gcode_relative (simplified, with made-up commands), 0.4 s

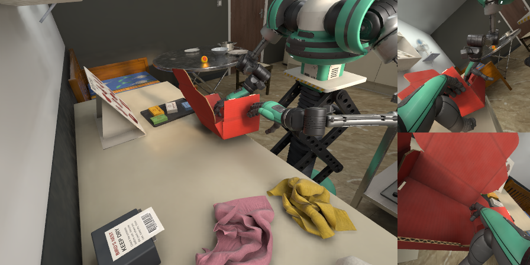R 385 -26 840, 11 6 -99, 95 -32 8, 96, tips 15 -36 106, 21 130 107, 2 105 118, -13 131 104, -31 125 83. L 356 175 912, 12 -56 -82, -18 80 -57, 63, tips 15 -9 125, 21 -86 126, 4 -87 125, -12 -86 122, -27 -88 109. Base. Camera 717 743 1298, -18 -82 -54, -96 26 -8

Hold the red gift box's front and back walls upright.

T1 G91 G1 X1.3 Y0.0 Z-5.0
T1 M100 (middle) 1.1 27.0 -8.9
T2 G91 G1 X6.9 Y-30.8 Z-32.2 A3.0 B0.8 C-0.1 S57.2
T2 M100 (thumb) 0.0 -7.1 0.0
T2 M100 (index) 0.0 2.2 0.0
T2 M100 (middle) -0.2 2.0 0.0
T2 M100 (ring) 0.0 3.2 0.0
T2 M100 (little) -0.1 2.7 0.0
